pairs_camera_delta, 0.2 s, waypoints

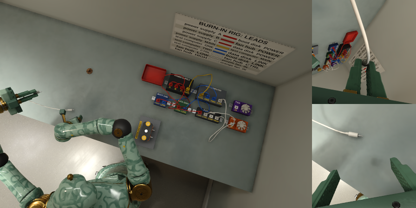R -480 96 1172, -18 -19 97, 90 -42 9, 90. L -573 -50 956, 72 -40 57, -5 -85 -53, 10. Base. Camera 1272, 1 -19 -98

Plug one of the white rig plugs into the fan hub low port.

R: position x=+1 y=+0 z=+0 rotation rx=+0.0 ry=-0.2 rz=+0.1 | L: position x=+2 y=-3 z=-30 rotation rx=+4.5 ry=+2.9 rz=+0.1 grip=-10 | base forward=+0 left=+0 turn_left=+0.0
